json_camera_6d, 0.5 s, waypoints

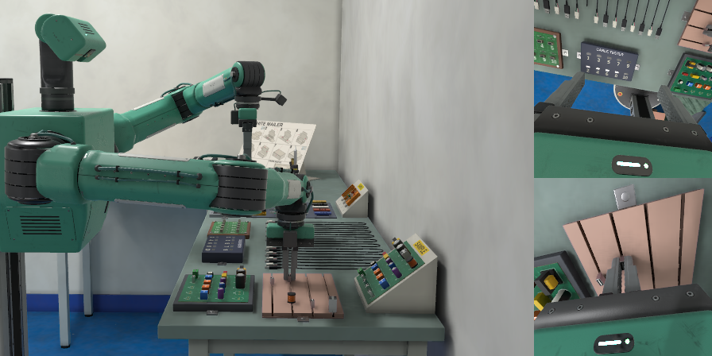R 54 231 1662, -2 99 14, 100 2 -5, 6. L -53 -68 1877, -1 99 15, 2 15 -99, 110. Camera 503, 1 -99 -15
{"right": {"position": [0.054, 0.231, 1.662], "rotation": [0.052, -0.135, 0.990, 0.999, 0.023, -0.049], "gripper": 0.006}, "left": {"position": [-0.053, -0.068, 1.877], "rotation": [1.000, 0.006, 0.026, 0.025, 0.148, -0.989], "gripper": 0.110}}

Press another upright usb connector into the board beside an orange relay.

{"right": {"position": [0.040, 0.194, 1.652], "rotation": [0.053, -0.137, 0.989, 0.999, 0.021, -0.050], "gripper": 0.000}, "left": {"position": [-0.053, -0.068, 1.877], "rotation": [1.000, 0.007, 0.026, 0.025, 0.148, -0.989], "gripper": 0.110}}
